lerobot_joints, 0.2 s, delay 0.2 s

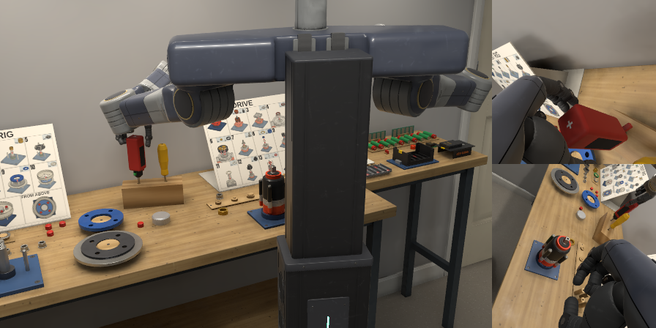R joints 50 82 -70 80 112 -92 -62, 477 -190 306, -1 -1 -100, -9 100 -1, 7, tips 18 31 106, 18 63 108, 6 44 74, -10 40 66, -21 39 59. L joints 38 76 -75 55 32 -93 72, 617 424 212, -16 8 -98, -45 -89 0, 72, tips 15 -3 124, 23 -91 126, 6 -91 125, -10 -40 66, -22 -39 60. Torso joints 668. Base. Camera -1024 219 743, 93 -8 -36, -9 -100 -2
{"right_j1.pos": 49.7, "right_j2.pos": 81.8, "right_j3.pos": -70.2, "right_j4.pos": 80.3, "right_j5.pos": 111.9, "right_j6.pos": -92.3, "right_j7.pos": -61.6, "right_grip.pos": 8, "right_thumb_x.pos": 17.8, "right_thumb_y.pos": 31.0, "right_thumb_z.pos": 106.2, "right_index_x.pos": 18.1, "right_index_y.pos": 62.6, "right_index_z.pos": 108.0, "right_middle_x.pos": 5.9, "right_middle_y.pos": 43.8, "right_middle_z.pos": 74.5, "right_ring_x.pos": -9.9, "right_ring_y.pos": 40.0, "right_ring_z.pos": 65.9, "right_little_x.pos": -21.0, "right_little_y.pos": 39.2, "right_little_z.pos": 59.3, "left_j1.pos": 38.3, "left_j2.pos": 76.5, "left_j3.pos": -75.3, "left_j4.pos": 55.0, "left_j5.pos": 32.4, "left_j6.pos": -93.3, "left_j7.pos": 71.7, "left_grip.pos": 76, "left_thumb_x.pos": 15.1, "left_thumb_y.pos": -3.2, "left_thumb_z.pos": 124.3, "left_index_x.pos": 23.4, "left_index_y.pos": -90.6, "left_index_z.pos": 125.7, "left_middle_x.pos": 6.2, "left_middle_y.pos": -90.6, "left_middle_z.pos": 125.2, "left_ring_x.pos": -10.2, "left_ring_y.pos": -40.0, "left_ring_z.pos": 66.1, "left_little_x.pos": -21.7, "left_little_y.pos": -39.5, "left_little_z.pos": 59.5, "t1.pos": 668.0, "forward.pos": 0.0, "left.pos": 0.0, "turn_left.pos": 0.0}

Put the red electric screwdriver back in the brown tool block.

{"right_j1.pos": 49.7, "right_j2.pos": 81.8, "right_j3.pos": -70.2, "right_j4.pos": 80.4, "right_j5.pos": 111.9, "right_j6.pos": -92.2, "right_j7.pos": -61.5, "right_grip.pos": 7, "right_thumb_x.pos": 17.6, "right_thumb_y.pos": 30.4, "right_thumb_z.pos": 106.7, "right_index_x.pos": 18.1, "right_index_y.pos": 62.4, "right_index_z.pos": 108.0, "right_middle_x.pos": 5.8, "right_middle_y.pos": 43.1, "right_middle_z.pos": 73.7, "right_ring_x.pos": -9.9, "right_ring_y.pos": 40.0, "right_ring_z.pos": 65.9, "right_little_x.pos": -20.9, "right_little_y.pos": 39.1, "right_little_z.pos": 59.3, "left_j1.pos": 28.4, "left_j2.pos": 79.2, "left_j3.pos": -77.7, "left_j4.pos": 39.9, "left_j5.pos": 32.2, "left_j6.pos": -96.3, "left_j7.pos": 64.2, "left_grip.pos": 75, "left_thumb_x.pos": 15.0, "left_thumb_y.pos": -3.4, "left_thumb_z.pos": 124.3, "left_index_x.pos": 23.4, "left_index_y.pos": -90.7, "left_index_z.pos": 125.6, "left_middle_x.pos": 6.2, "left_middle_y.pos": -90.8, "left_middle_z.pos": 125.2, "left_ring_x.pos": -10.3, "left_ring_y.pos": -39.9, "left_ring_z.pos": 66.0, "left_little_x.pos": -20.9, "left_little_y.pos": -39.5, "left_little_z.pos": 59.0, "t1.pos": 668.0, "forward.pos": -0.1, "left.pos": 0.2, "turn_left.pos": 0.0}
